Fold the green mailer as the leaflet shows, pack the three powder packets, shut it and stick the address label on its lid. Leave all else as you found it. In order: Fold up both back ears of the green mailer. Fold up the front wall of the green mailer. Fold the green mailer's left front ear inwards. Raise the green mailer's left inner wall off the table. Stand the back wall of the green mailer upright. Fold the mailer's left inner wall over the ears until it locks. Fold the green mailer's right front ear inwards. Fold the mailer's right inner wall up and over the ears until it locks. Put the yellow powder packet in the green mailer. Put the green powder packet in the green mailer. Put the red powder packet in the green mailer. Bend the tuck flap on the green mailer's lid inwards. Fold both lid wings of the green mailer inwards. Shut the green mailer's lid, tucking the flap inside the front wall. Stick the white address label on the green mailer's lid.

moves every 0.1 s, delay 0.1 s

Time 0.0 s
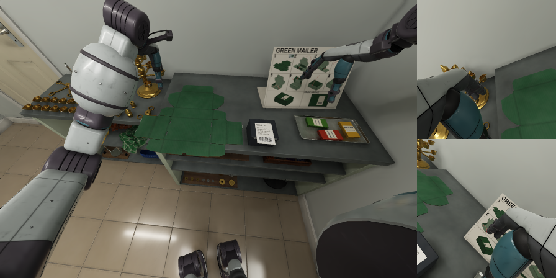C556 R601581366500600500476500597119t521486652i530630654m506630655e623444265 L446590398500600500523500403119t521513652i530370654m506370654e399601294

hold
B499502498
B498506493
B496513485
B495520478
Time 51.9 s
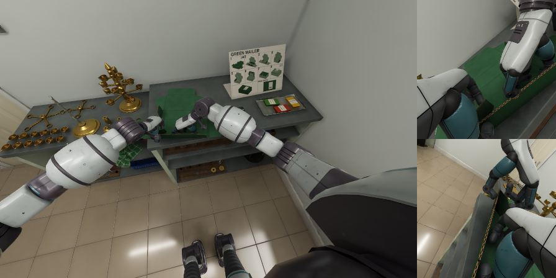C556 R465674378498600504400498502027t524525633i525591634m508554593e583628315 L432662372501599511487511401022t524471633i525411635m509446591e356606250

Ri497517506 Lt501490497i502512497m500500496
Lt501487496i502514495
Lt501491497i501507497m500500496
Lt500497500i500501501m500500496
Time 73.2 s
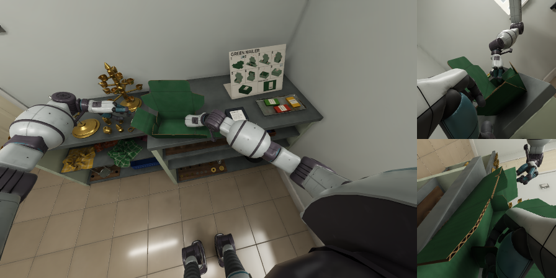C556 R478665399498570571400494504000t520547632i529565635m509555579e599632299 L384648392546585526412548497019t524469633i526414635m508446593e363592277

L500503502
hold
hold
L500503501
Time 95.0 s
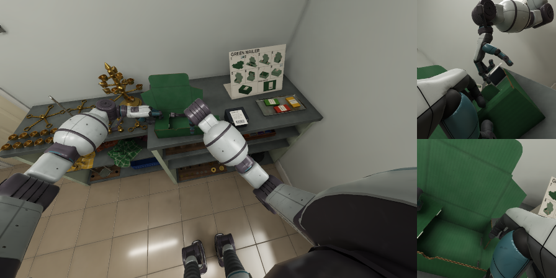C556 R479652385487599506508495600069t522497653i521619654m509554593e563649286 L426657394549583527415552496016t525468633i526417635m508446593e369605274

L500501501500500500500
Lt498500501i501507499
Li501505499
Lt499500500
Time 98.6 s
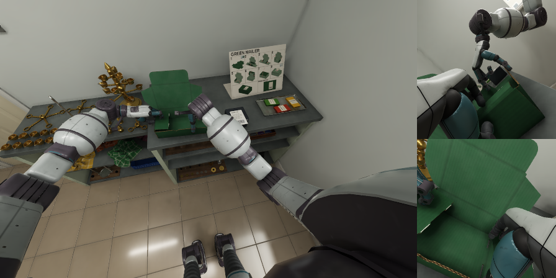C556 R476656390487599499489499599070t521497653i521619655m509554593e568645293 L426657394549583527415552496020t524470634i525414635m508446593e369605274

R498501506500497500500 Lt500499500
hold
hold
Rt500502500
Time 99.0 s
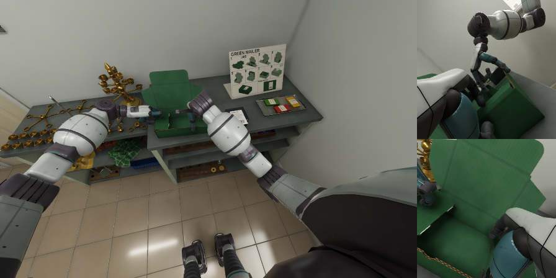C556 R476656392487599498485499599070t521496653i521619655m509554593e568644295 L426657394549583527415552495020t524470634i525414635m508446593e369605274

Lt499499499
Rt500502500
R500500499 Lt499498499
R501500499 Li500502499
Lt500499500
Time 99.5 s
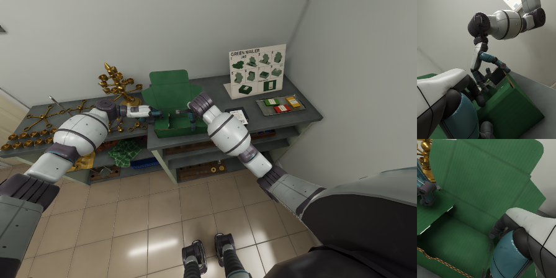C556 R476656391487599499485499599069t522497653i521619655m509554593e568644295 L426657394549583527415552495019t524469633i525414635m508446593e369605273

hold
hold
L502503501t501498500
Rt499502500 L504504501
hold
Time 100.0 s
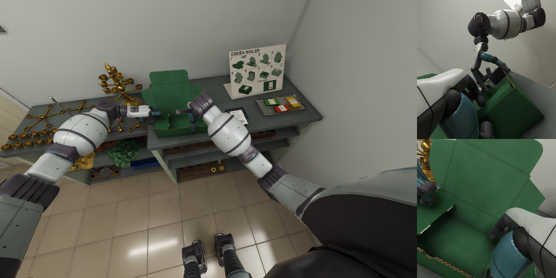C556 R476656391487599499485499599069t522497653i521619655m509554593e568644295 L427657394549583527415552495019t523469633i525414635m508446593e369605274

R500501500 L503503500i500502500
hold
Rt501500500
Lt501499500
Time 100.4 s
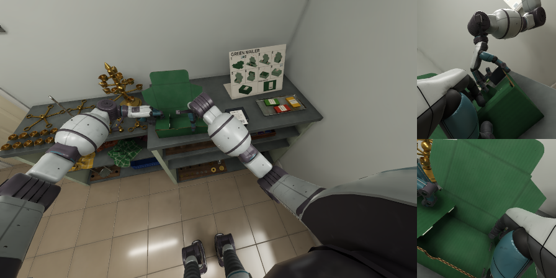C556 R476656391487599499485499599068t521499653i521619655m509554593e569644295 L427658394549583528415552495019t524469633i525414635m508446593e370605274

Rt501499500
R500501502 Lt502499500
R501501504
L502503500
R500500500 L503504501
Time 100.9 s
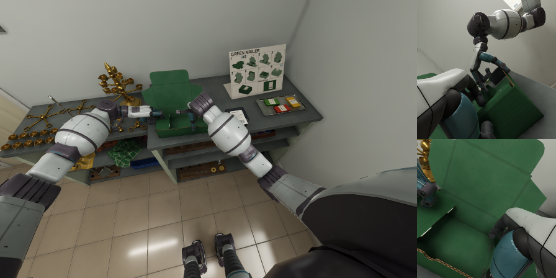C556 R476656392487599499485499599069t521497653i521619655m509554593e568644295 L428658394549583527415552496019t525469633i525414635m508446593e370605274

R500496494500501500500 L503504500
R501492489500503500500 Lt500499501
R502487490500507500500
R502485494499510500500
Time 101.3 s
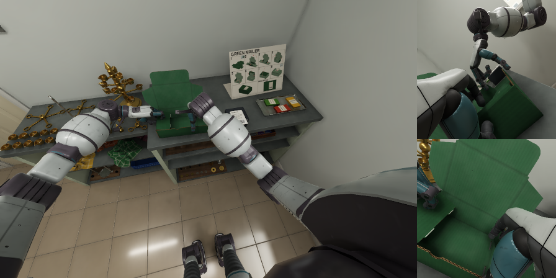C556 R477654389486599499488499599069t521497653i521619655m509554593e568645294 L428658394549583528415552495019t525469633i525414635m508446593e370606274

R502483497499512500500
R503484499500512500500 Li500502500
R502490501500508499500
hold
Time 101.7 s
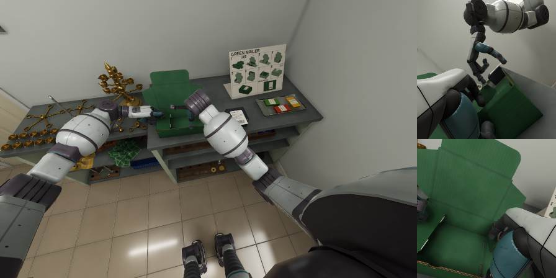C556 R478647388485599501505499600069t521497653i521619655m509554593e563646293 L428658394549583528415552495019t525469634i525414635m508446593e370606274

R500500501
R500500500 Lt500499499
hold
hold
R500501502503493499500t500504500i500497500e514497503
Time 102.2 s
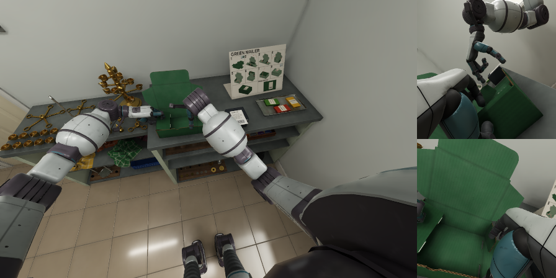C556 R478647388486599501506500600069t521497653i521619655m509554593e562646294 L428658394549583528415552495019t524470633i525415635m508446593e370606274

R501501503506486498500t500507500i500494500
R503501503508483498500t500510500i500491500
R502502502508482498500t500511500i500490500
R502502502507482498500t500510497i500489496
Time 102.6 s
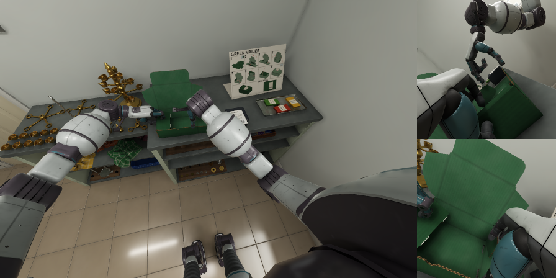C556 R478647389489599507489492599059t522504653i521613655m509554593e570644295 L428658394549583527415552495019t524469633i525415635m508446593e370606274

R502501502507483498500t501510491i501489491 Lt499498500
R503501503507483499500t502510484i502490485
R503501503507483499500t502509483i503491484
R503501503507483498500t501507489i502492490
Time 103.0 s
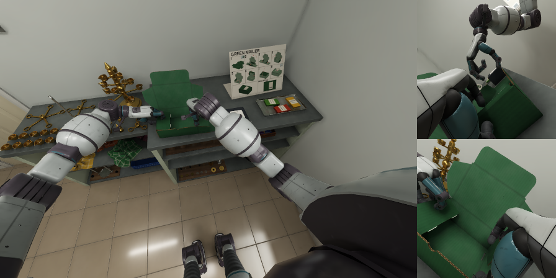C556 R479647390490598515464483592037t523518645i523597645m509554593e581641296 L428658394549582527415552495019t524469633i525415635m508446593e370606274

R502501504507483498500t500507495i502491496
R502502505507483498500t500508498i501491499 Li500501500
R503502505507483497500t500508500i501495500
R502502506507484496500t500498500i500499499
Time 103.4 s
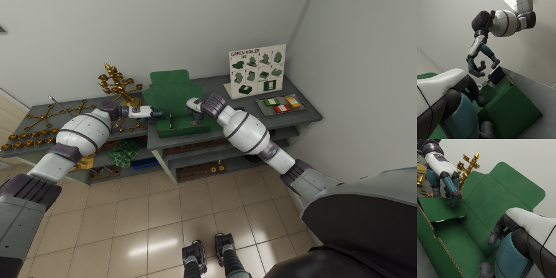C556 R480647392490597523441475577022t524528633i525585635m509554593e592636298 L428658394549583527415552495019t524469633i525414635m508446593e370606274

R502502507507484496500t501503498i501493497m500500497e521481514
R501503508507484495500t500499500i500499500m499500500
R502503510507484495500t500503500m500500501
R501503511507484494500t500502500i500500501m500500501 Lt500499499
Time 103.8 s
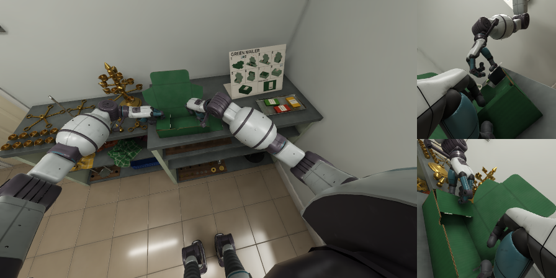C556 R480648395490594531423473558015t524531632i526580634m508554591e600628304 L428658394549583527415552495019t524469633i525414635m508446593e370606274

R501503512507484493500t500507498i501494498m500500497
R501503512507485493500t500502500i500501500m500500501
R501503513507485493500m500500501
R502503513507485492500
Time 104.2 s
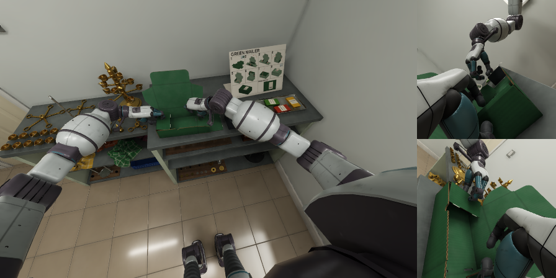C556 R480649400492591540409477535010t524536632i526578634m508554591e604620311 L428658394549583527415552495019t524469633i525414635m508446593e370606274

R501502513507485492500 Lt501500500
R501503513507485492500
R501504514507485492500
R501503514507485492500
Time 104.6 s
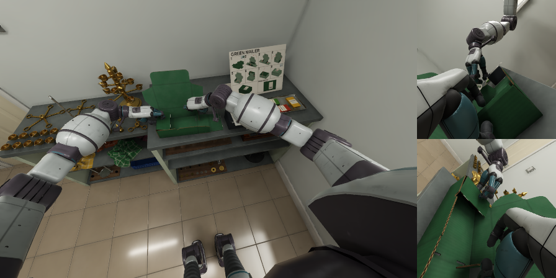C556 R481650406493587548402486511014t524534633i526583635m508554593e606611319 L428658394549583527415552496019t524469633i525414635m508446593e370606274

R501503512507487493500
R500502507504492496500
R500501502
hold
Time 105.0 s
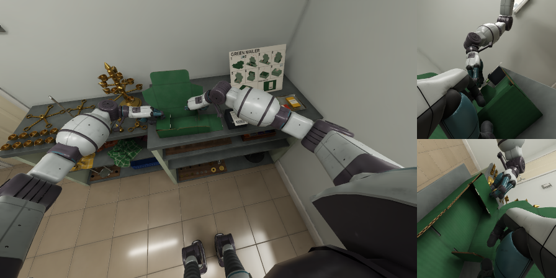C556 R481651411492583555400496492014t524534633i526583635m508554593e605606324 L428658394549583527415552496019t524469633i525414635m508446593e370606274

R500500500500500500500 Lt500500501
R500502500t500502500i500499500
R500514499t500501500
R500524498501500500500t500504499i500496499m500500498 Li500501501
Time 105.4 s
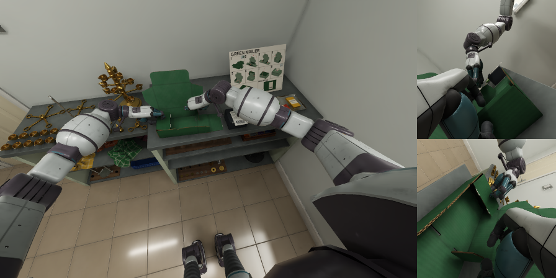C556 R481651411492583555400496492014t524534633i526583635m508554593e605606324 L428658394549583527415552496019t524469634i525414635m508446593e370606274

R500520498t500502500i500498500m500500501
R500509500t500503500i501496500m500500501
R500505501i500496501m500500501 Li500501500
R500505500499500500500t500502501 Lt500499499
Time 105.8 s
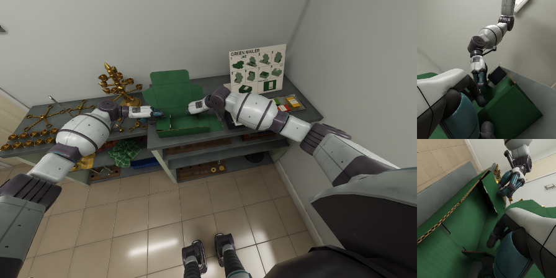C556 R481658410492582556400496492009t524537633i526580635m508554593e605608322 L428658394549583527415552496019t524470634i525415636m508446593e370606274

R500504500t500502500i500496500
R500504500t500503500i501495500
R500505500t500503500i501495500
R500504501t500504500i501495500
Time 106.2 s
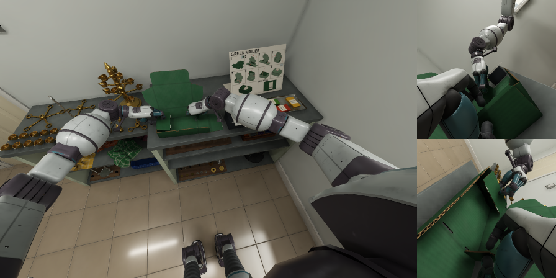C556 R481660410492583555400496492004t524540633i527574635m508554593e604609322 L428658394549583527415552496019t524469633i525414636m508446593e370606274

Rt500504500i501495500
Rt500499500i500495500
Rt500500499i500498500 Li500501499
Rt501506497i501496497m500500498
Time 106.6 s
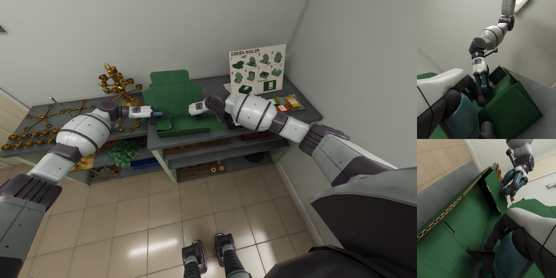C556 R481661410492583555400496492000t524542634i528568635m508554593e604609322 L428658394549583527415552496019t524469633i525414636m508446593e370606274

Rt501513494i502491494m500500496
Rt502517492i503487492
R500501500m500500496
Rt502515493i503486492m500500496
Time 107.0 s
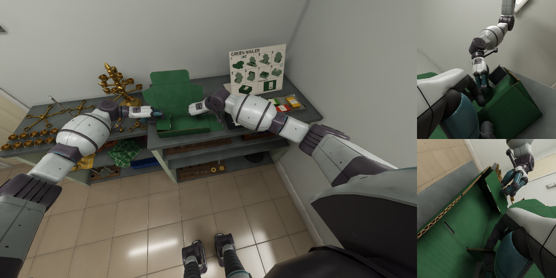C556 R481661410492583555400496492000t525546632i528566634m509555589e604609322 L428658394549583527415552496019t524469633i525414635m508446593e370606274

Rm500500496 Li500502500
R501503499501500500500m500500496 L500502500
R500505497504500500500m500500496
R500508494507501500500 L500503500i500502500
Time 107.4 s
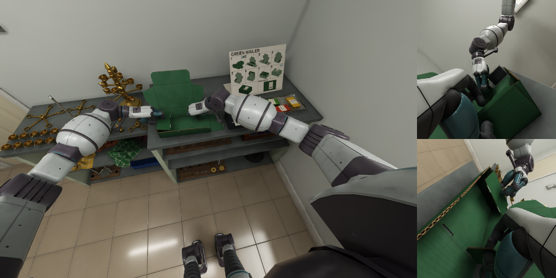C556 R481661410491582556400495491000t524547632i528566634m509555585e604609322 L429658394549583527415552496019t524469633i525414635m508446593e370606274

R500509494507501500500m500500496 L501503500
R499509494507500501500 L501504500
R498508495507500501500
R498507496505500500500m500501499 L500504501
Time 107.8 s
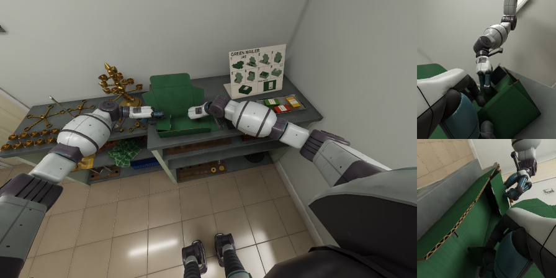C556 R480663408490576564401495491000t525547632i528566634m509555580e605613317 L429659394549582528415552496019t524469633i525414635m508446593e371606274

R499505498 L500503501t500501500
hold
R500504499500500500500
hold
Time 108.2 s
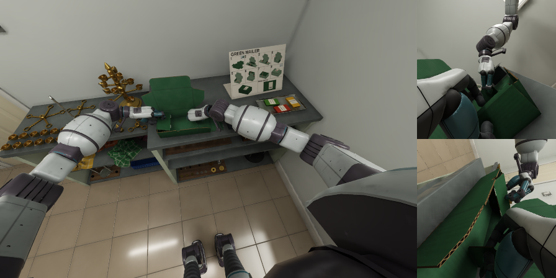C556 R479664407490573568401495491000t524547632i528566635m509556579e605615315 L429659394549582527415552496019t524470633i525414635m508446593e371606274

hold
R500503501498500499500
R502500504495500499500
R503498506492500499500
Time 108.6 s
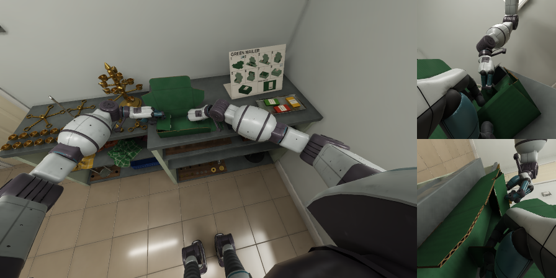C556 R479664408490573567401495491000t524547632i528566635m509556579e605615316 L429659394549582528415552496020t524470633i525414635m508446593e371606274

R503496508492500498500t502513494
R503497507494500498500t501506497i502493496
Rt501500500i500499500 Li500502501
Rt500499500i499500500
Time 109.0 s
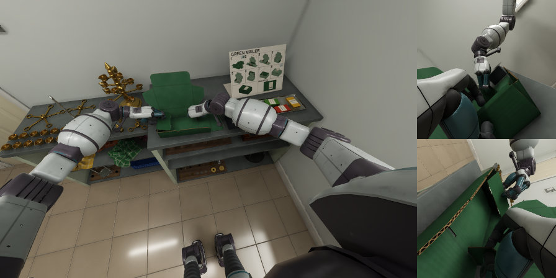C556 R481662409491580560401496491000t524547632i528566635m509556579e605611320 L429659394549582527415552496020t524470633i525414635m508446593e371606274

Rt500499500i499501500 Lm500501501
Rt500499500i500501500
Rt501498500i500502500 Li500501500
Rt500494500i499507499m500500501 Lm500500501
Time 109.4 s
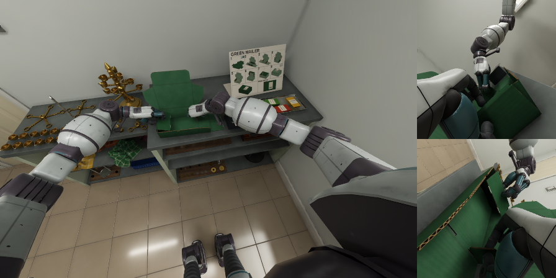C556 R481662409492580559400496491000t524545633i528567635m509556579e605610320 L429659394549582527415552496019t524470633i525415636m509446593e371606274

Rt500491500i498511500m500499507
Rt500493500m500500507
Rt500497501i499505501m500500507
Rt500500501m500500507 Li500501499
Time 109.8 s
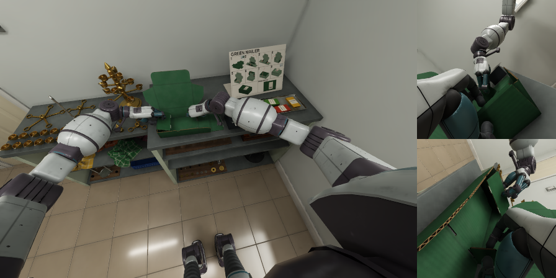C556 R481662409492580559400496491008t524537633i526577635m509555584e605610320 L429659394549582528415552496019t524470633i525415636m509446593e371606274

Rm500498505 Lm500499500
Rm500499506
Rm500500505
Rm500501505
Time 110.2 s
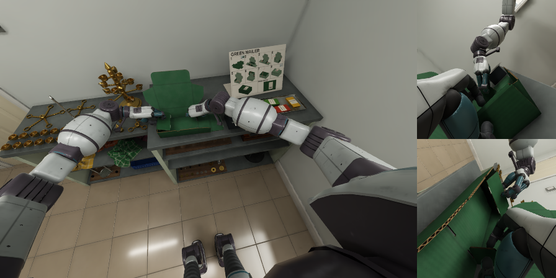C556 R481662409492580559400496491008t524537634i526578635m509554589e605610320 L429659394549582528415552496020t524470633i525414635m509446593e371606274

Rm500501506 Lm500500501
hold
Rm499501505
hold
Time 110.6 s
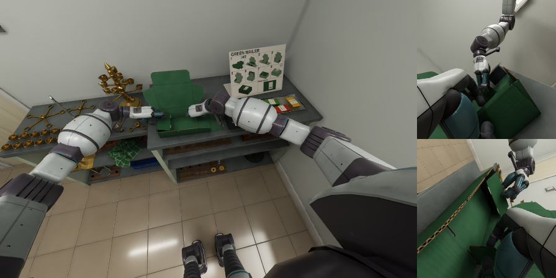C556 R481661409491580559400496491008t524537634i526578635m509554592e605610321 L429659394549583528415552496020t524470633i525414635m509445593e371606275

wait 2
Ri500501500
R501500498t500497500i499504500
R502490492t500493501i499507500
R502479484t500490501i499510500
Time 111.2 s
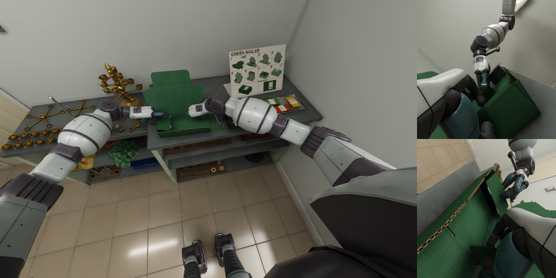C556 R481661409492580559400496491010t524537633i526580635m508554595e605610320 L429659394549583528415552496020t524470633i525414635m509445593e371606274

R503470479500501501500t500490499i498511500m501500498
R505471479499502502500t499489505i498511506
R505475483498503504500t498489512i497510512m500500497
R506481489497504506500t497489516i497510516 Lm500501501
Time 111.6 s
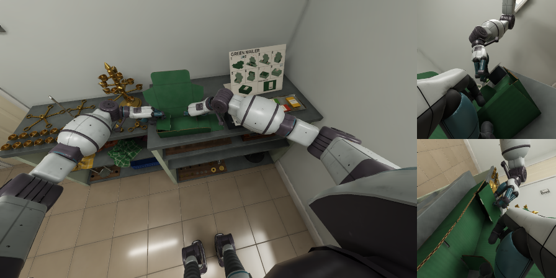C556 R482650400491580559400495493028t524525635i524593637m509555595e611608318 L429659394549583528415552496020t524470633i525414635m509445593e371606274

R507487492496505508500t499490513i499505511e513498491
R508492496495507510500t501492507i500507506
R508495499495508511500i500505503
R508500501494509512500
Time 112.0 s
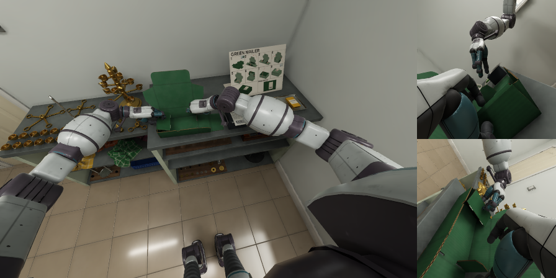C556 R485643396486582556402483501048t522511652i522604653m508555593e617608313 L429659394549583528415552496019t524470633i525414635m509446593e371606274

R508501503494509513500t500498501 Lt500499500i500501500
R509504505494510514500 Lm499500501
R509505506493511514500t499499501
R508506506493511514500t499500500 Lm500499501
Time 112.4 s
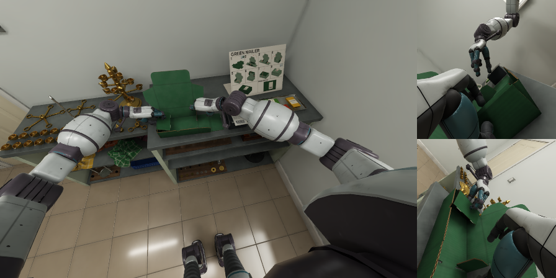C556 R488643397478584550408465517053t523508653i521608655m508555593e620613306 L429659394549583528415552496019t524470633i525414635m508446593e371606274

R508506506493511514500
R507507505493510514500
R507506504493510513500 Li500502500
R507504503493510512500
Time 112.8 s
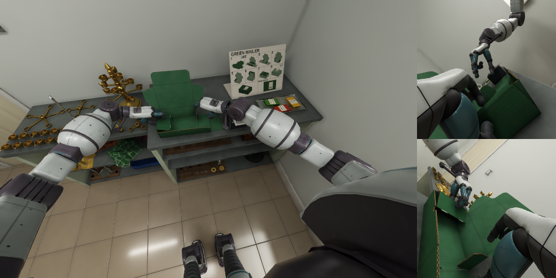C556 R492645399467583545421450536053t522508653i521608655m508555593e620620297 L429659394549583528415552496019t524469633i525414635m508446593e371606274

R506502502493509511500
R505501501493508510500 Li500502500
R504501500492508509500
R504501499491508509500
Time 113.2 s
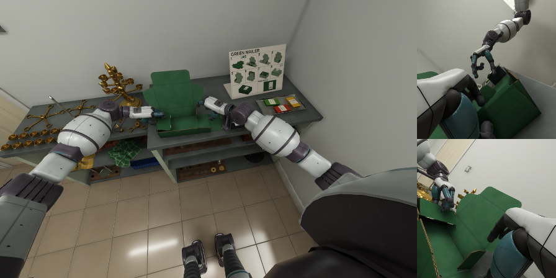C556 R494646400458582540436442551053t522508653i521608655m508555593e617628289 L429659394549583528415552496019t524469633i525414635m508445593e371606274

R503501499491507509500
R502501499491507509500 Lm500501500
R502501499491507509500
R502502499491507509500
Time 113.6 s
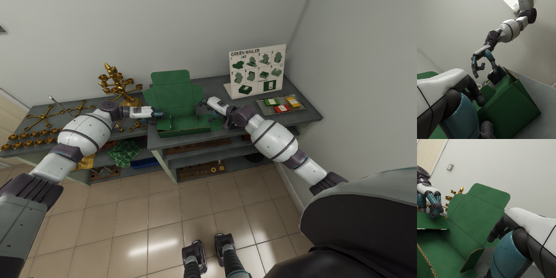C556 R495646399451580534451442565053t522508653i521608655m508555593e613634282 L429659394549583528415552496019t524469633i525414635m508445593e371606274

R501502500490507508500
R501503499489507508500
R501502499490506508500
R501503499490506508500
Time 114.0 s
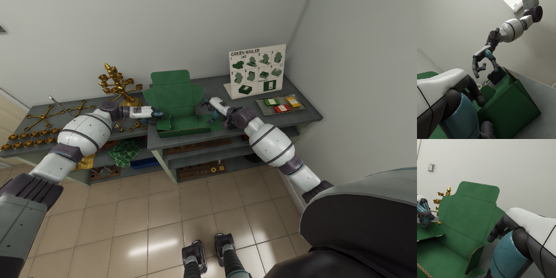C556 R496647398443578527466448578053t522508653i521608655m508555593e607640276 L429659394549583528415552496019t524469633i525414635m508446593e371606274

R501503500489506508500
R500504499489506509500
R500503499489506508500
R500504499489506508500 Lm500500499
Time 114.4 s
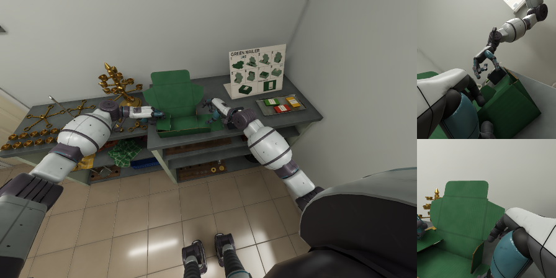C556 R496647397435574520479458588053t522508653i521608655m508555593e601644272 L429659394549583528415552496019t524469633i525414635m508446593e371606274

R501503500489506508500
R500505499489506508500 Li500502499
R500504499489506508500
R500504499488506508500 Lt500500501
